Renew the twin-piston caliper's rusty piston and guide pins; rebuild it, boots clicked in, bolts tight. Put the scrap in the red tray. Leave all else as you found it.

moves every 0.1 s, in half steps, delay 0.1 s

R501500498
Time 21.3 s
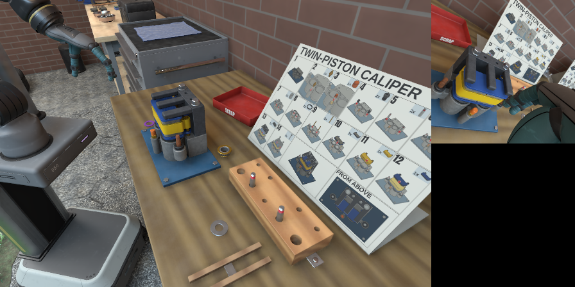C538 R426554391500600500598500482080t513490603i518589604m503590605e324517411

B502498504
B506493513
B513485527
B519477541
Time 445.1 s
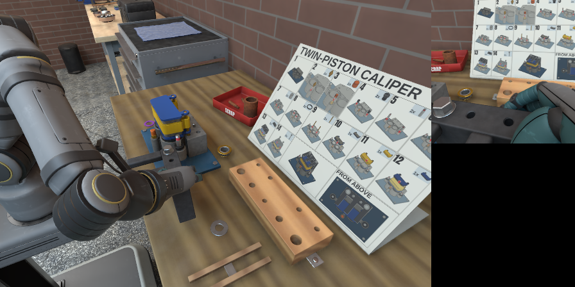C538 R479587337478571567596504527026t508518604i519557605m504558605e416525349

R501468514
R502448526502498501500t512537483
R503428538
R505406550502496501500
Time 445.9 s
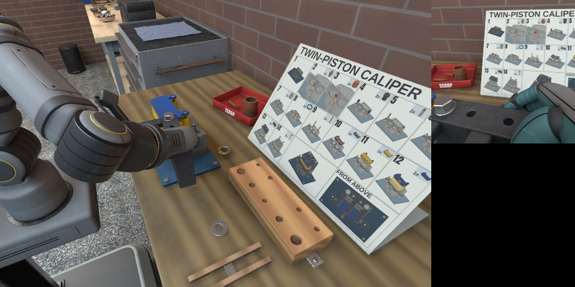C538 R480568348476570567595504530026t509519604i519557605m504558605e403520351

R507420572504494500500
R508444579504494502500
R510460593504492500500
R510476614504490502500
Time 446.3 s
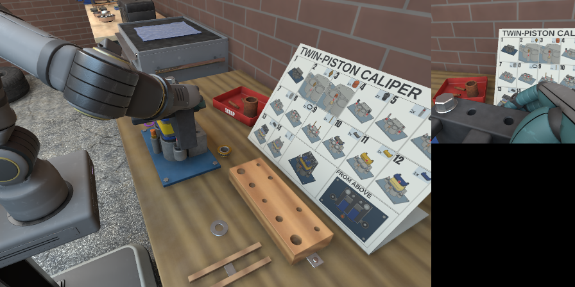C538 R481557360473569568594504533026t510519604i519557605m504558605e399519351

R512486628504490500500
R513494631504490502500
R513500629504490500500
R513510622504490502500
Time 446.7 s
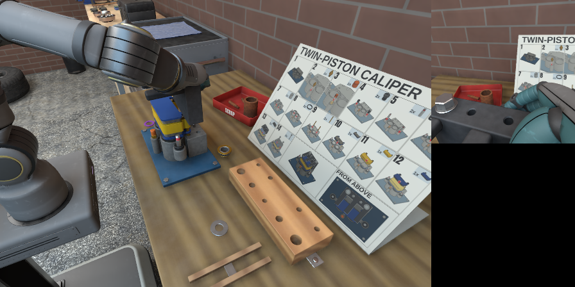C538 R483556379470568567592503538026t510519604i520557605m504558605e398519353

R511522612504490502500
R507540590504492502500
R502556564
R497566535
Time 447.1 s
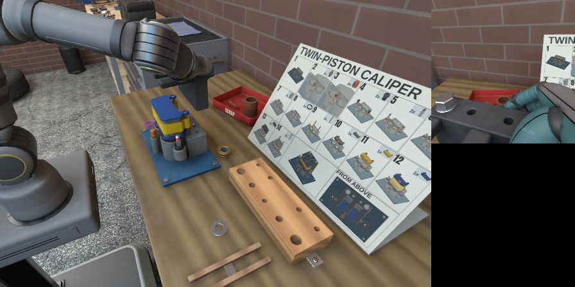C538 R484560395466566567590503543026t510519604i520558605m504558605e400519356

R494570515
R495560502
R496546495
R497526496e508504511
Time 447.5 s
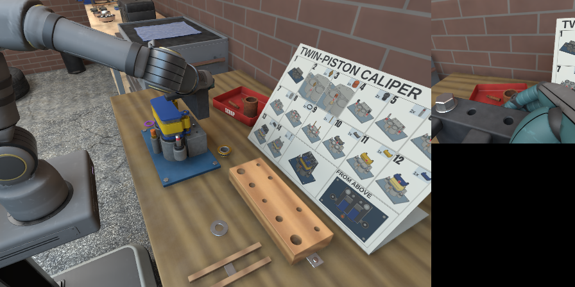C538 R484571399465566567590503544027t510519604i519557605m504558605e402520357

hold
R499500497
hold
hold
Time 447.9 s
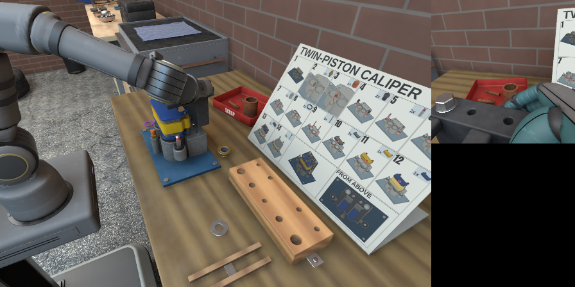C538 R483574399465566567590503544027t511519604i519558605m504558605e403520359

hold
R492498494499500502500
R488502489496500503500
R486508488495500502500
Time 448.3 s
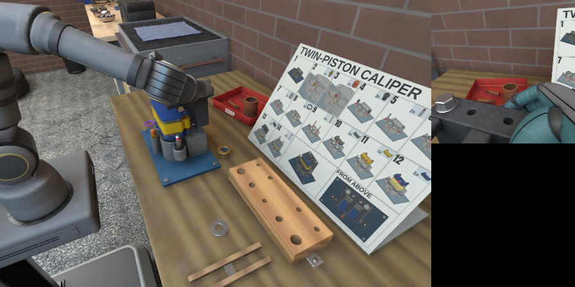C538 R483575398465566566590504544027t511519604i519558605m504558605e402520358

R488510489
hold
R496502495
hold
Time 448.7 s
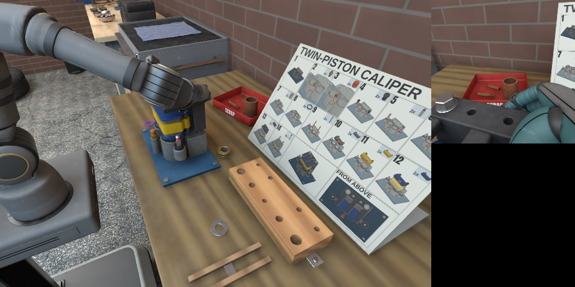C538 R481577397465567565590504544027t511519604i519558605m504558605e401520358

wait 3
R501492498499500502500
R501494498
R501498498501500503500
R501502498
